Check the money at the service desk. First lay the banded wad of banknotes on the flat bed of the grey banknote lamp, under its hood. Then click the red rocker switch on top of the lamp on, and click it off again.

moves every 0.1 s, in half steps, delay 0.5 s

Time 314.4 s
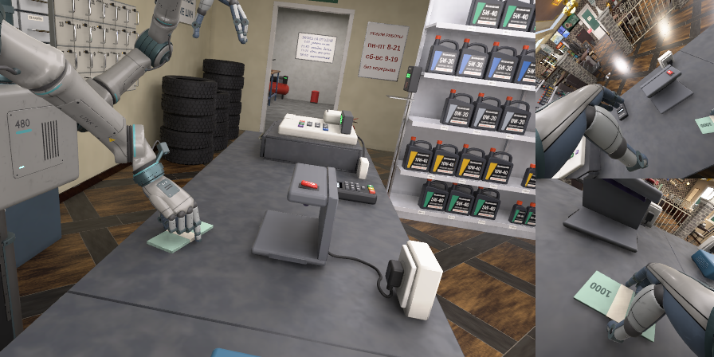C519 R463599438506597523590505457044t515506622i515594621m506536587r491532578l482532570e404503375 L469493493501600500401501510093t515510622i521397619m504395623r487394619l472398598e413507548

Rt501514499i501487503r500499496l502499496
Rm500498496r500499496l502499496
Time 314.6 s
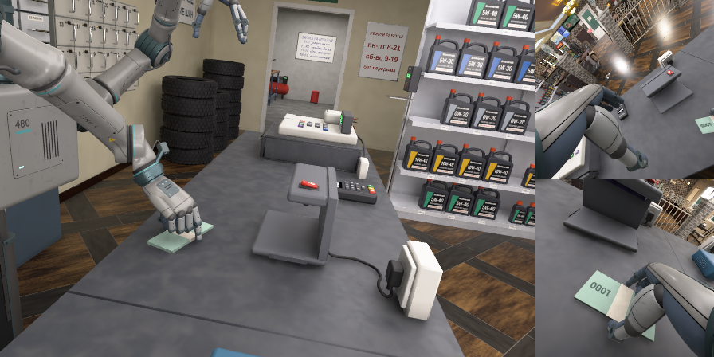C519 R463599439506597523590505457044t515507622i515595621m506536587r491532578l482532570e404503375 L469493493501600500401501510093t515510622i521397619m504395623r487394619l472398598e413507548

Rt500511499i500490502m500498496r500499496l501499496
Rt500509499m500498496r500499496l501499496
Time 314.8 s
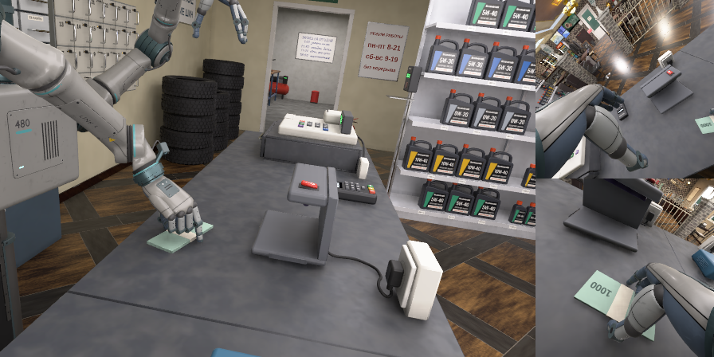C519 R463599438505597523590505457046t515507622i515600619m506536587r491531578l482532570e404503375 L469493493501600500401501510093t515510622i521397619m504395623r487394619l472398598e413507548

R500502500i500489502m500499496r500499496l501500496
Rt500511498i500487501m501499496r500499496l501500496
